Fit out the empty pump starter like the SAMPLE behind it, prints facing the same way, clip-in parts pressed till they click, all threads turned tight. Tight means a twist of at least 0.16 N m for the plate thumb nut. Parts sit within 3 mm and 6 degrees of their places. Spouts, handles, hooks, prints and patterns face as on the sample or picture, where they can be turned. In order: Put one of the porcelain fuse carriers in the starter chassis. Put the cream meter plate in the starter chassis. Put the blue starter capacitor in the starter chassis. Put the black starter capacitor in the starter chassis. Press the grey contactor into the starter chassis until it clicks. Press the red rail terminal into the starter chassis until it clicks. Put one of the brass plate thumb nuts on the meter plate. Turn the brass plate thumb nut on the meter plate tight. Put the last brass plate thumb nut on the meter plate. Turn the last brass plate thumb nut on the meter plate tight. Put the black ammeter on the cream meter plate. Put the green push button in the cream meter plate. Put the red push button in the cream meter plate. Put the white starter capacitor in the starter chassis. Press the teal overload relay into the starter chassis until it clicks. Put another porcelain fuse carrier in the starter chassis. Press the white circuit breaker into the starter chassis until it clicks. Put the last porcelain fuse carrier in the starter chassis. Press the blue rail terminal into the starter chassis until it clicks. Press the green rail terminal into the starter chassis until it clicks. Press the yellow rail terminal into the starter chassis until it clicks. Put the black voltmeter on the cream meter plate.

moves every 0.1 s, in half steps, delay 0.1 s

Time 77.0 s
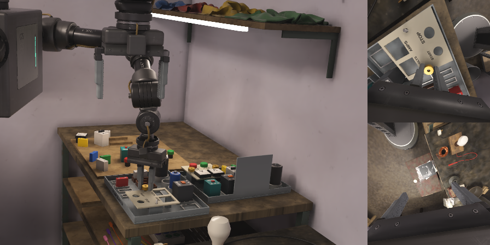C515 R478552478501600500595499530110e417481465 L481647593500600500408500540022e466541640

L500502500500616500510
L500502500500580500509
L500502500500538500500
L501500502500512500500
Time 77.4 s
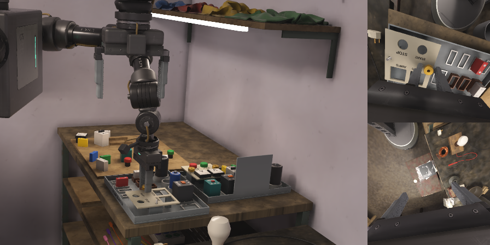C515 R478552478501600500595499530110e417482465 L480648593500600500459500591032e466538638

L501498502
hold
hold
hold
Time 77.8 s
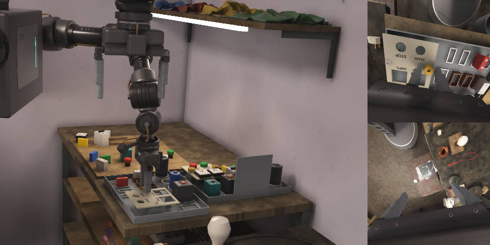C515 R478552478501600500595499530110e417482465 L481648593500600500464500593031e466538638

L500500500
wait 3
L500500500500452500500
L500500500500404500500
L500500500500378500500
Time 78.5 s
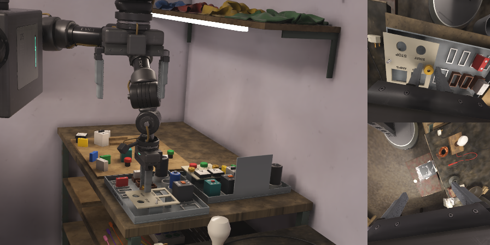C515 R478552478501600500595499530110e417482465 L481648593500600500455500589031e466538638

L498500501500376500500
L498500501500378500500
L500500500500378500500
L500500500500378500500
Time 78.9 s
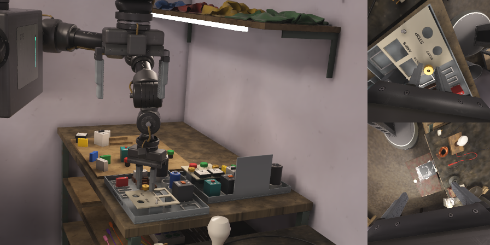C515 R478552478501600500595499530110e417482465 L481648593500600500406500534031e466545643

L500500500500378500500
L500500500500378500500
L501500502500378500500
L498500501500378500500e498514507
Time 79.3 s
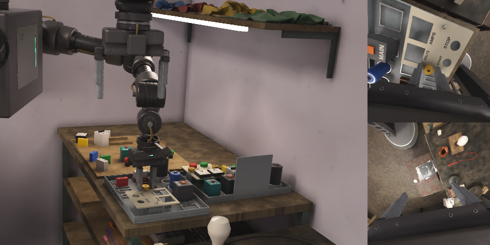C515 R478552478501600500595499530110e417482465 L481647593500600500419500441031e466552646

L498500501500378500500e500500500
L499498498500378500500e500498497
L499500498501378502500e499500498
L500500500501376502500e499502498
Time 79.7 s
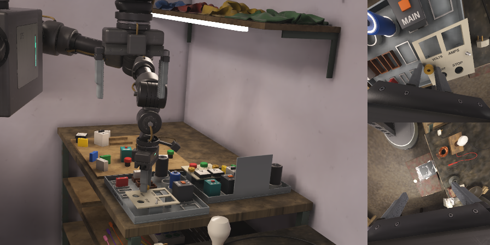C515 R478552478501600500595499530110e417481465 L481647593500600500491500400031e466554647

L501500502500376500500e502498496
L500500500502378499500e500494497
L500498500500378500500e500500503
L498498501500378500500e500500500
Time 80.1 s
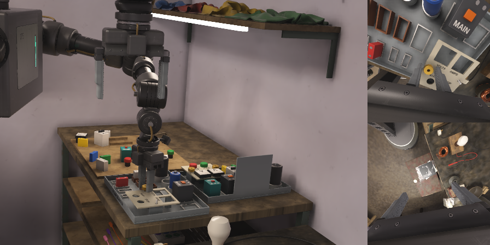C515 R478552478501600500595500530110e417482465 L481647593500600500570500428031e466554646

L498500501500376500500e500502500
L500500500501378502500e499502498
L500500500501378502500e499500498
L500498500500378500500e500498503
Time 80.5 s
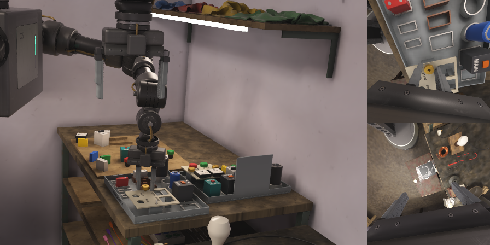C515 R478552478501600500595499530110e417481465 L481647593500600500600500507031e466554646

L500500500500380500500e502494499
L500500500500380500500
L500498500500384500500
L498500501500426500500
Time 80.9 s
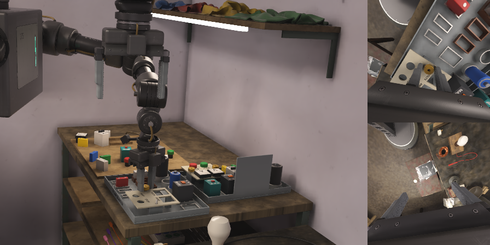C515 R478552478501600500595499530110e417481465 L481647593500600500560500580031e466554646

L500500503500470500500
hold
hold
hold
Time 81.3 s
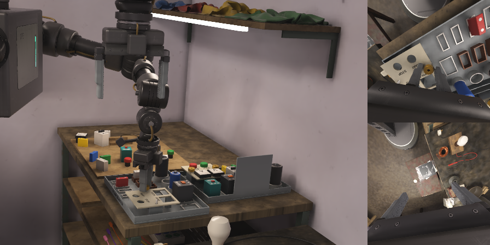C515 R478552478501600500595499530110e417481465 L481647593500600500531500595031e466557647

L500500500500548500488
L500500500500594500500e504470489
L500500500500618500500
L499500498500620500500
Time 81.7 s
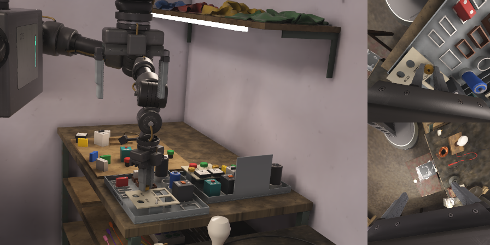C515 R478552478501600500595499530110e417481465 L481647593500600500566500575023e466555647

L499500498500622500500
L499500498500622500496e501466484
L499500498500620500500
L499500498500618500500
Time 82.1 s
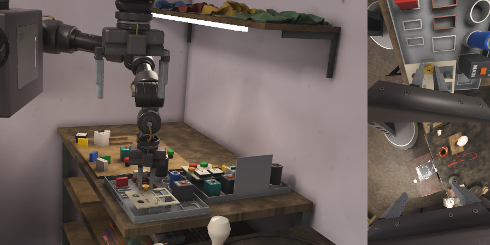C515 R478552478501600500595499530110e417481465 L481647593500600500600500509023e466548644

L499500498500620500500e498468481
L499500498500622500500
Re499500498 L499500498500620500500e498480491
L499500498498622501500e500494497
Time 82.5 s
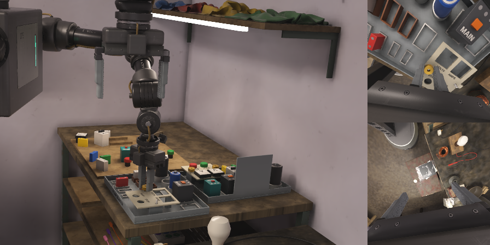C515 R478552478501600500595499530110e417481465 L481647593500600500566500424023e466542641

L499500498498620501500e501502502
Re500496500 L499500498500620500500e500500500
Re498496501 L499500498500620500500e501502502
L499500498498618501500e500504503
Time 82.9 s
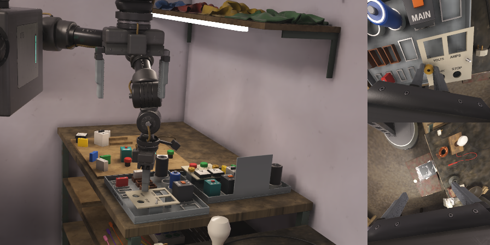C515 R478551478501600500595499530110e417481465 L481647593500600500497500400023e466541640

Re498498501 L499500498498622501500e500500503
L499500498498622501500e500500500
Re497502500 L499500498498620501500e501502504
L499500498498620501500e501502502
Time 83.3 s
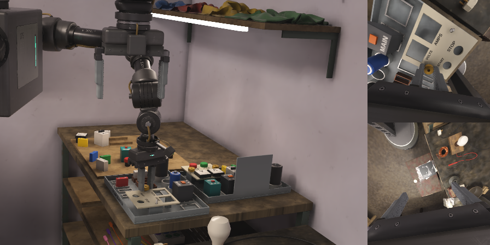C515 R478552478501600500595500530110e417481465 L481647593500600501417500444023e466541640

Re500500500 L499500498498622501500e501498502
L500500500498622501500e501500502
L500500500498620501500e501504504
L500500500498620501500e501500502
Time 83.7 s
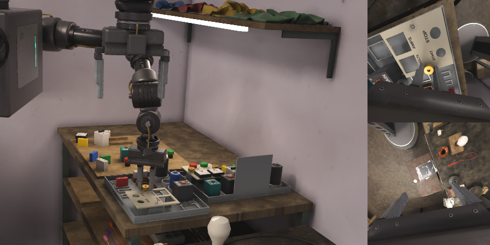C515 R478552478501600500595499530110e417481465 L481647593500600500401500515023e466541640

L500500500500622500500e500498497
L500500500500614500510
L500500500500578500508
L500500500500538500500
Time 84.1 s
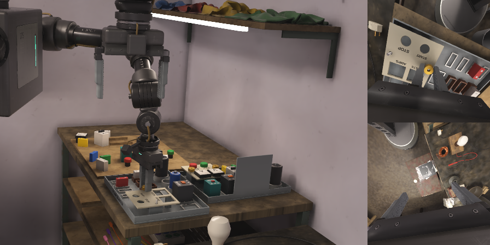C515 R478552478501600500595499530110e417481465 L481647593500600500451500587023e466540639

L500500500500514500500
hold
hold
hold
hold
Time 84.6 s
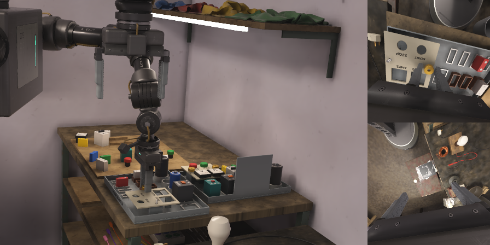C515 R478552478501600500595499530110e417481465 L481647593500600500460500592031e466539639

hold
L500500500500452500500
L500500500500404500500
L498500501500380500500
L500500503500378500500
